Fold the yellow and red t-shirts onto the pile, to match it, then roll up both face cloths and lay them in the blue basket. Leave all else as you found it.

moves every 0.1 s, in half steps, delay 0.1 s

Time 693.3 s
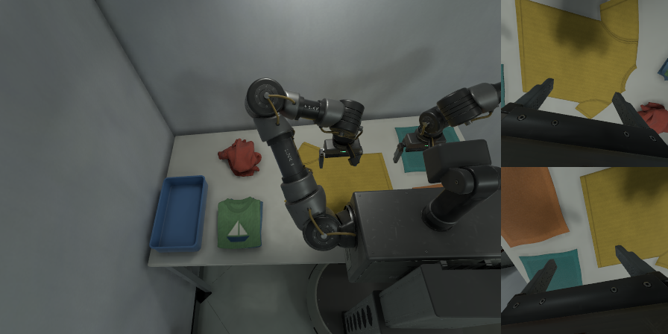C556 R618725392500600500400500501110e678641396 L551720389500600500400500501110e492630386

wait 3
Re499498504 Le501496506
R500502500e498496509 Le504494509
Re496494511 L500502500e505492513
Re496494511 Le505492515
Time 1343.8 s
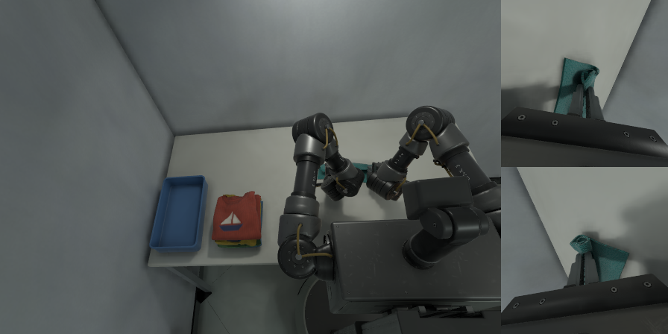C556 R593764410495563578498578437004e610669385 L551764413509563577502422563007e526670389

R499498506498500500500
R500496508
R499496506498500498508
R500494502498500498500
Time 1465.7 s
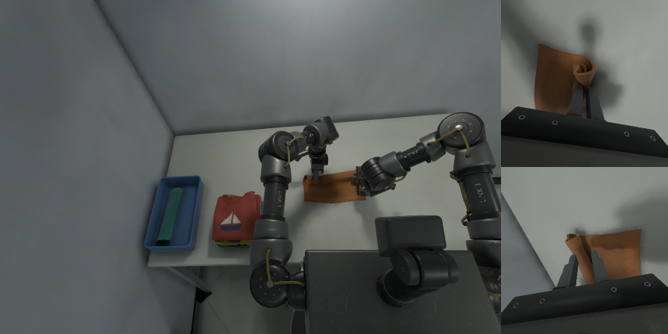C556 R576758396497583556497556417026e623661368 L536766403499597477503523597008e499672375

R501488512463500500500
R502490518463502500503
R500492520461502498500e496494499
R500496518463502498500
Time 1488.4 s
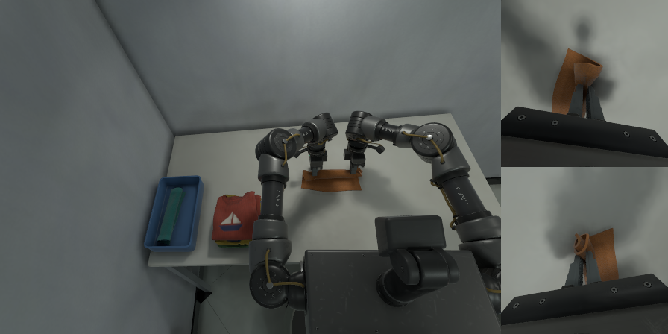C556 R574761406499599484496484401008e609671369 L534761407499599484504516599008e497669375

R500492508527500501500e542472497 L499492506528500496500
R500494508531500500500e546476496 L499494506532500495500
R501494506533500501500e542480497 L499494506532500497500
R501496504533500501500 L501496506530500498500
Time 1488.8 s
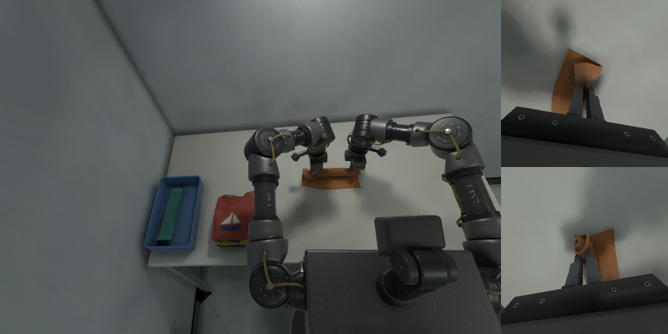C556 R574760407500600502496502400008e617666369 L534759408501600503504497600008e488666374

R501498504531500502500 L501498506530500498500
R501500504533500501500 L501500504532500495500
R499500504535498501500 L500500502536502495500
R500502500535498501500 L500502498536502495500e483494497
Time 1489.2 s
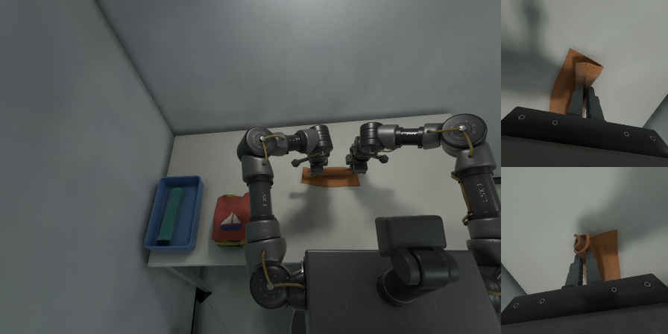C556 R574759408499598520496520402008e624664369 L535759409502598521504479598008e482664374

R500502498535498501500 L500502498534502497500
R502504498535500501500 L500502498534500497500
R501504496535500501500 L499504496534500497500
R499504496535500501500 L499504496536502495500
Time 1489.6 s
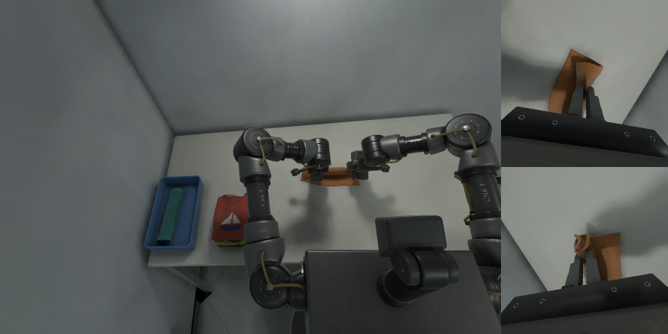C556 R574760408498589545497545411008e627664368 L535759409506589545503454589007e480664373

R499502496537498500500 L499504494536502496500
R501502496537498500500 L499504494534502497500
R501504494535498499500 L501504494535502499500
R500506492535500499500e452518504 L501504494535502499500
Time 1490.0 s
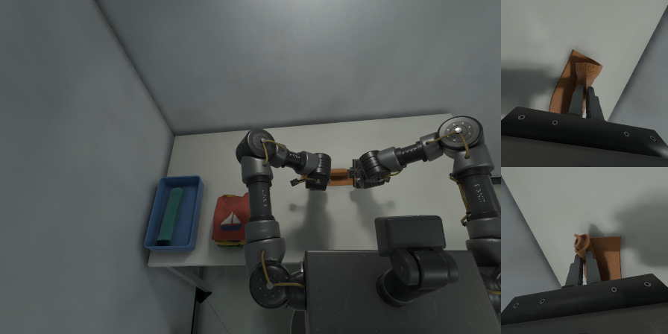C556 R574760407496576565497565424008e624667369 L534760408508576564503435576007e482667374

R498506492533500499500e446522503 L500504492534502497500
R499502494522500499500e462518502 L499502496522500497500
R500498498512500499500 L500500498
hold
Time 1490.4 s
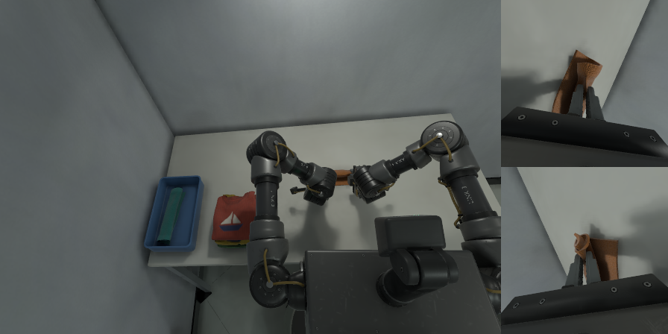C556 R574761405496564577498577436008e616671370 L535761406510563577502423563007e490672375

hold
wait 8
R500502500 L500502500
R500506500 L500506500502502500500
R500508498 L500508498
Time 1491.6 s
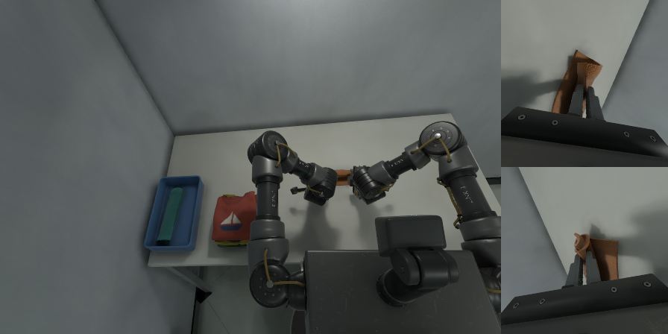C556 R574761405496563577498577437008e615672370 L535761406510563577502423563007e490672375

R499506496 L499508496
R498506492 L501506494
R500506490 L500506492
R499506488 L500506490
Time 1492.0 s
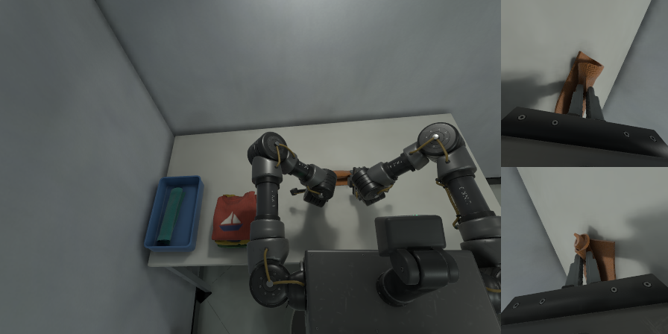C556 R574763404496563577498577437008e614673370 L535763406510563577502422563007e490673376

R499506488e487502499 L500506490
R499504486e487502499 L500504490
R499504486e483500497 L499504488
R499504484 L499504488
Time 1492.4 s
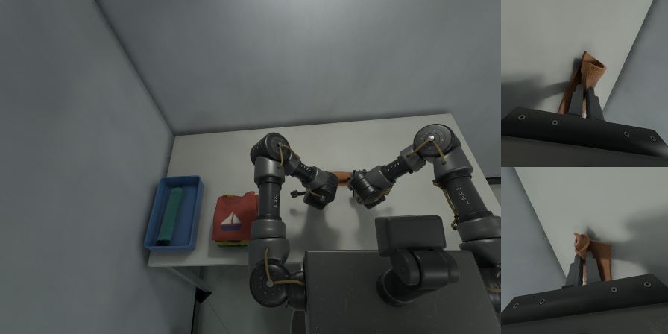C556 R574764402496563578498578437008e612674370 L535764404511563577502422563007e492674376

R499504486 L499504488e524498499
R500500490 Le516494499
hold
hold
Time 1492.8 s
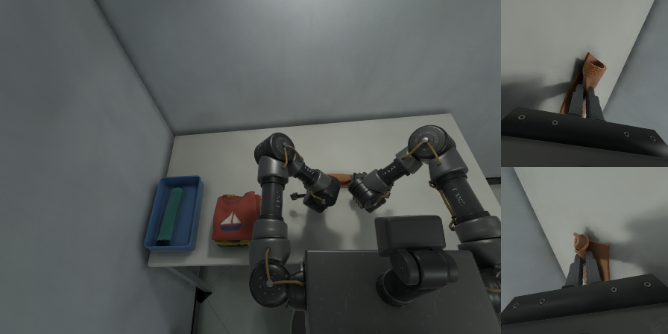C556 R574764399496563578498578437008e608674370 L534764402511562577503422563007e496674376

hold
hold
L500496502500500500510
L501494506498500500507
L499494506
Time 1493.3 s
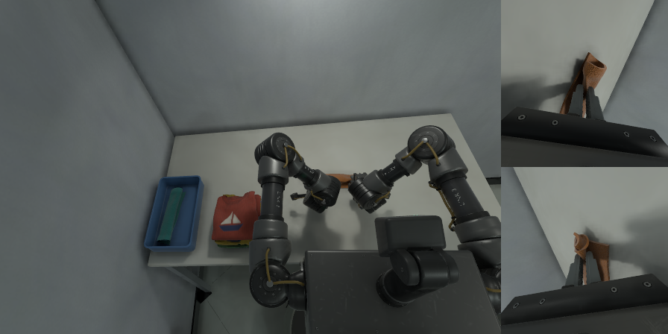C556 R574764399496563578498578437008e608674370 L534764402510563577502422563007e496674376

L499494504498500500505
L498494502
L500494500498498500500
L498496492492498502500
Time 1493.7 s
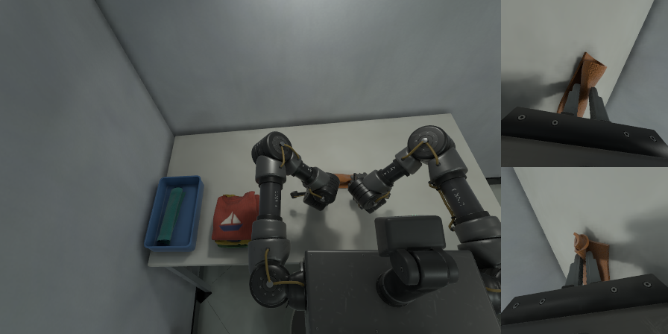C556 R574764399496563578498578437008e608674370 L534763403510564576503423564022e493673375

L500496482486500501500
L497496478482500502500
L497496476482500502500
L497490484478498503503
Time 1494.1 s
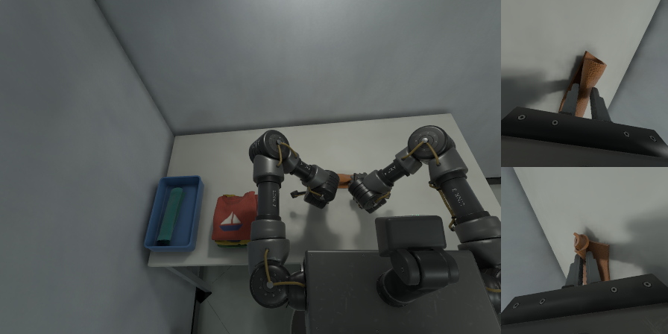C556 R574764399496563578498578437008e608674370 L534762401509568572503427568022e491670375

L498484490474498501500
L497476496472498502500
L498474498472500502500
L498478502468500505500
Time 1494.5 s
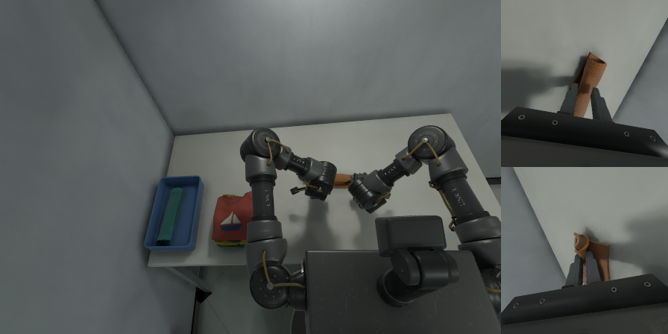C556 R574764399496563578498578437008e608674370 L533759398507580559503441580025e484665374

L499484506464498505500
L499488513462498504503
L499490516464498504500e491486496
L498492519464500504500
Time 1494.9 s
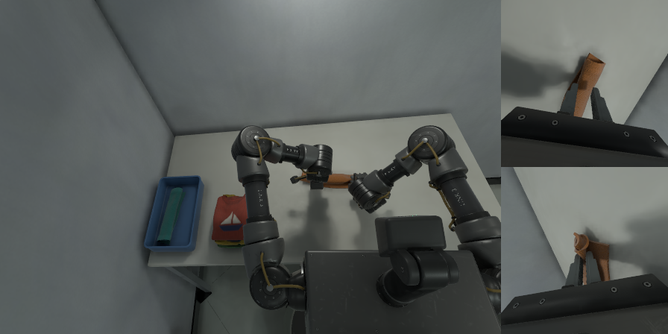C556 R574764399496563578498578437008e608674370 L533756399504592539503461592025e478661373

L498494519464500505500
L497500517464500504500
L499502515466500503500
L497506515468500503500
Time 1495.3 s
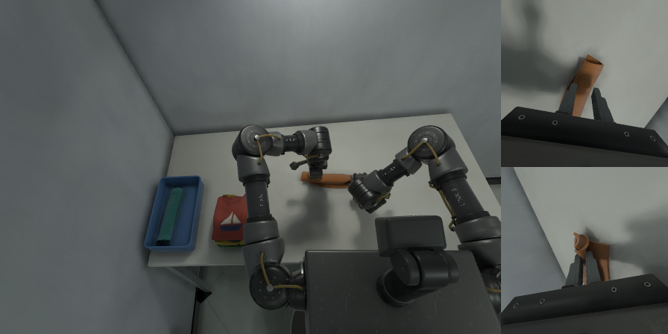C556 R574764399496563578498578437008e608674370 L533755402502598518504482598028e480660373

L499506515468500503504
L499512515468498505500
L499512515470500504500
L500508508480500502500
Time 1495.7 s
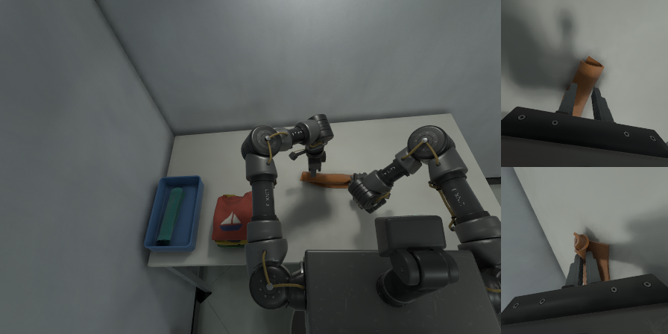C556 R574764399497563578498578437008e608674370 L532756405500600493504507600029e488664374

hold
hold
hold
hold
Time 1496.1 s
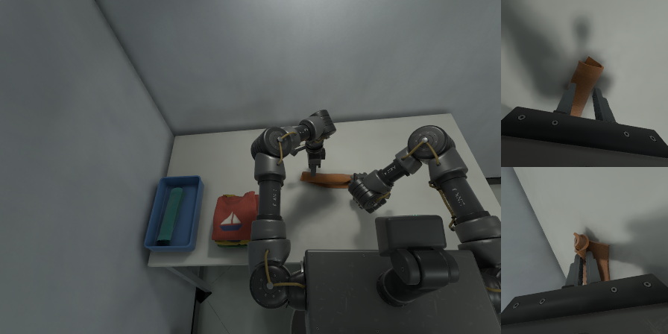C556 R574764399496563578498578437008e608674370 L532757406499599484504516599032e493666374

L500500502
hold
hold
hold
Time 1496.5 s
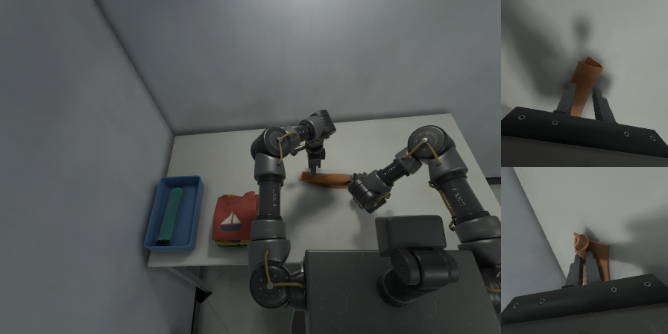C556 R574764399496563578498578437008e608674370 L532757407499599484504516599032e493666374

L503514505498500500500
L504528509494500501503
L504536509492500500500
L502534508494500499503
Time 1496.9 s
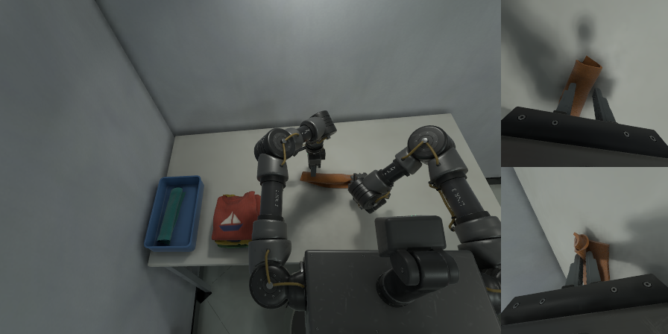C556 R574764399496563578498578437008e608674370 L533760408499598482504518598033e496668375

L501530504
L500528500
L502520498
L502516498500500500493
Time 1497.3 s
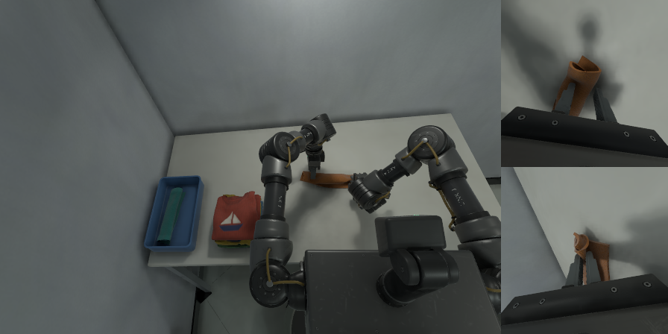C556 R574764399496563578498578437008e608674370 L533766408499598480504520598035e499674375

L501512496
L499508494498500500488
L499506496
L499508496498500500495
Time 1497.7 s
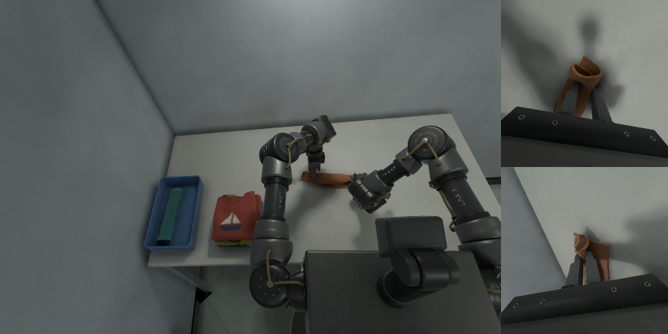C556 R574764399496563578498578437008e608674370 L533767408499598479504521598024e499675375

L499508494496500501500
L499508494494500501494
L499508494494500501500
L499508494494498499494
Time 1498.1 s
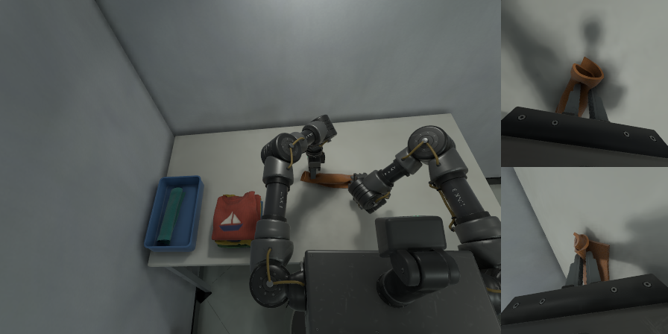C556 R574764399496563578498578437008e608674370 L533767407499597476504524597016e501675375

L499510494492500500500
L499510494492500502494
L499510494494500501500
L497510496498500500495
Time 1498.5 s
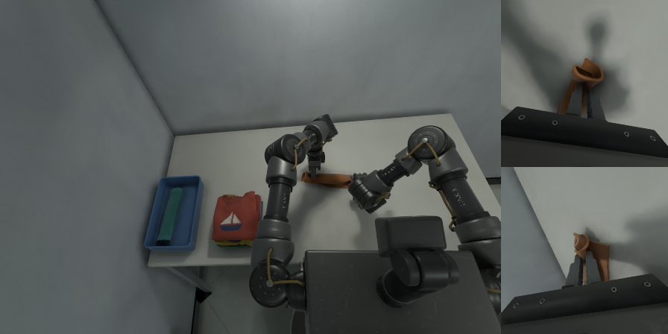C556 R574764399496563578498578437008e608674370 L533767406499596472504528596010e504676375

L498510498498500500495
L498510498500500500495
hold
hold
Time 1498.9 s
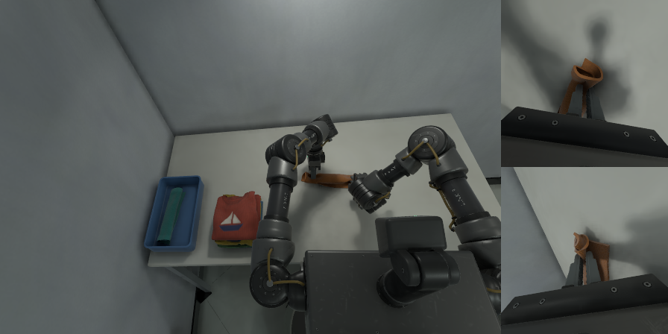C556 R574764399496563578498578437008e608674370 L533767406499596471504529596009e504676375

hold
hold
R499498506498498500510 L497506496500500502500
R500496510498498500508 L497502495502500502500
R500494510498500500500 L497500495504500501500
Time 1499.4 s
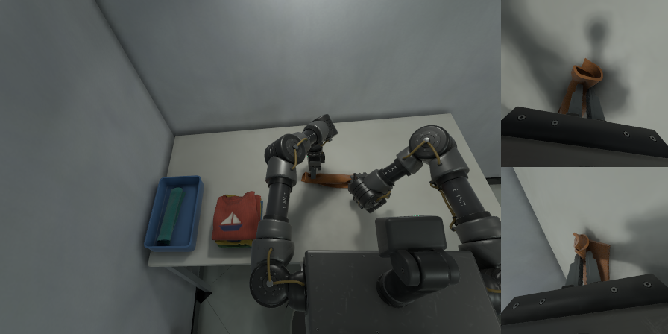C556 R574764399496563577498577437008e609674370 L533766406499596472504528596009e503676375

R501496506498500500511 L497500496504500501500
R498494502 L497498496504500501500
R500494498498500500509
R500496490492500502500 L498502498502500502500
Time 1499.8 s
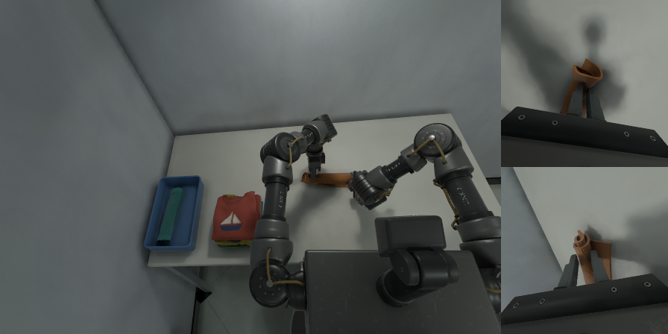C556 R574763400496564577498577436025e612673370 L533766405499597475504525597009e500674375

R500498482486500501500 L498502498
R499498476484500499500
R499498474482500500500 L500502498500500500500
R498490482478502501503
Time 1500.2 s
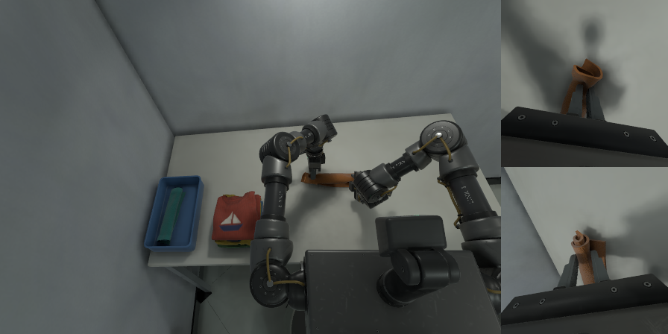C556 R574762397496571571498571429025e615670370 L533766405498597476504525597009e499674375

R500480492473502499500
R500472498473502499500
R498472498471500500500
R496478503469500498500
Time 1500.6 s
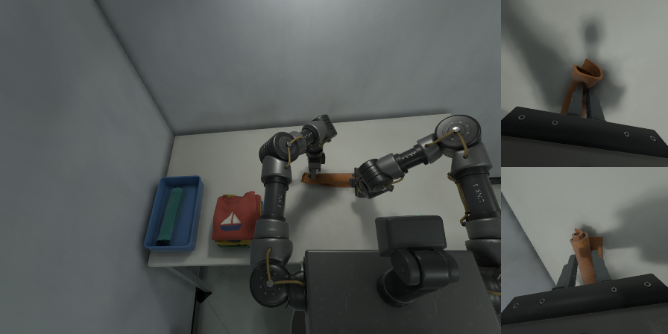C556 R574758395497582558497557418028e621665369 L533766405498597476504525597009e499674375

R497484507465502499500e527478492 L498502500
R499488513463502498500e519484494
R499490516463502500503e511488496
R500494518463500500500e500498500
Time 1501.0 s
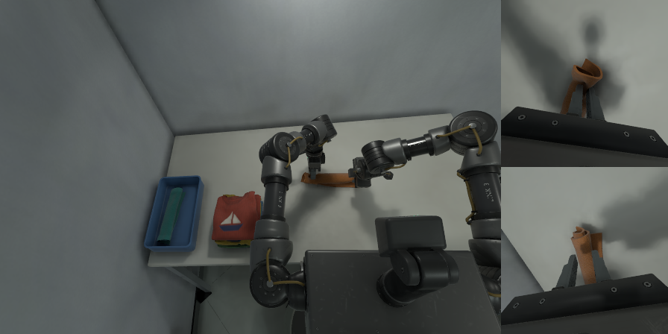C556 R573755396498593536497536407028e627661367 L533766405499597475504525597009e499674375

R500496518463500500500e490504502
R497500515465500499500
R497502515465500499500
R497504513467500499500
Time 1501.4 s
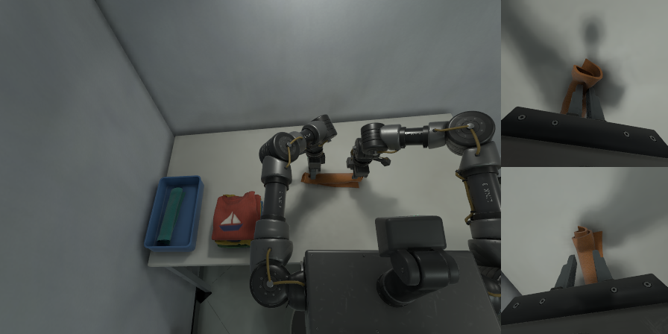C556 R573754400498599512496512401031e626661368 L533766405499597475504525597009e499674375

R498508511467500499500
R498512511469502498500
R498512511471502500500
R497508507480500500500
